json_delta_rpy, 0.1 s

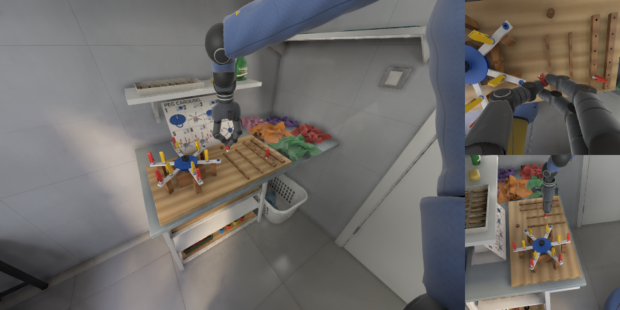R 722 -99 179, 9 -4 -99, 19 -98 6, 0, tips 0 -9 175, 15 13 179, -15 3 175. Base. Head -10 35. Camera 142 -19 516, 81 -14 -58, -17 -99 0

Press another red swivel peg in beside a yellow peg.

{"arm": {"position": {"x": -6.5, "y": 8.5, "z": 2.2}, "rotation": {"roll": -0.5, "pitch": -0.2, "yaw": 6.2}}}
